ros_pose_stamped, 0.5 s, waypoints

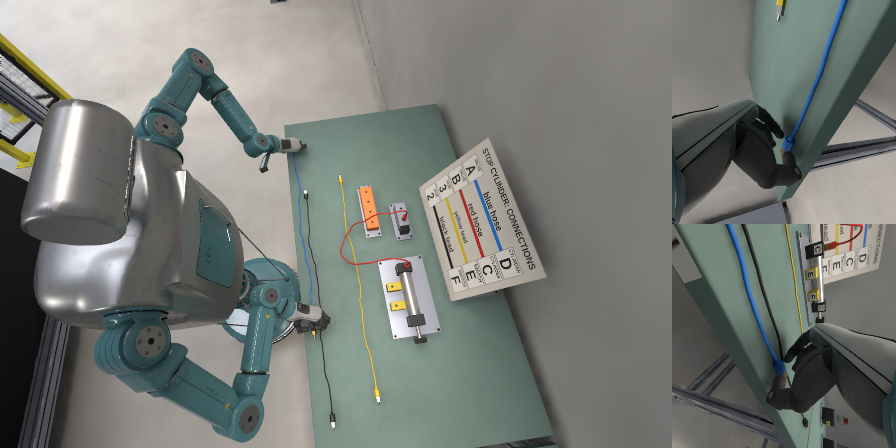R 341 -240 6, 1 -58 -82, 100 2 0, 14, tips 17 26 106, 17 68 107, 6 43 74. L 332 471 6, -1 57 -82, -100 -2 0, 14, tips 17 -26 106, 18 -68 107, 6 -43 74. Base. Camera 445 -296 1006, 1 38 -93, 99 -14 -4
right_pose: {position: {x: 0.3410, y: -0.2396, z: 0.0059}, orientation: {x: 0.668, y: 0.679, z: -0.213, w: 0.217}}
right_gripper: {position: 0.0140}
right_thumb: {thumb_x: 0.0170, thumb_y: 0.0264, thumb_z: 0.1063}
right_index: {index_x: 0.0174, index_y: 0.0677, index_z: 0.1075}
right_middle: {middle_x: 0.0063, middle_y: 0.0432, middle_z: 0.0741}
left_pose: {position: {x: 0.3323, y: 0.4707, z: 0.0064}, orientation: {x: -0.681, y: 0.669, z: 0.212, w: 0.210}}
left_gripper: {position: 0.0145}
left_thumb: {thumb_x: 0.0169, thumb_y: -0.0262, thumb_z: 0.1062}
left_index: {index_x: 0.0175, index_y: -0.0680, index_z: 0.1075}
left_middle: {middle_x: 0.0062, middle_y: -0.0433, middle_z: 0.0742}
base: {forward: 0.0000, left: 0.0000, turn_left: 0.000}

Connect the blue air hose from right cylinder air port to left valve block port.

right_pose: {position: {x: 0.3415, y: -0.2394, z: -0.0027}, orientation: {x: 0.667, y: 0.682, z: -0.211, w: 0.215}}
right_thumb: {thumb_x: 0.0174, thumb_y: 0.0258, thumb_z: 0.1064}
right_index: {index_x: 0.0170, index_y: 0.0674, index_z: 0.1074}
right_middle: {middle_x: 0.0063, middle_y: 0.0432, middle_z: 0.0743}
left_pose: {position: {x: 0.3322, y: 0.4702, z: -0.0029}, orientation: {x: -0.681, y: 0.669, z: 0.212, w: 0.210}}
left_gripper: {position: 0.0147}
left_thumb: {thumb_x: 0.0175, thumb_y: -0.0263, thumb_z: 0.1067}
left_index: {index_x: 0.0172, index_y: -0.0679, index_z: 0.1073}
left_middle: {middle_x: 0.0062, middle_y: -0.0436, middle_z: 0.0734}
base: {forward: -0.0002, left: 0.0000, turn_left: 0.000}
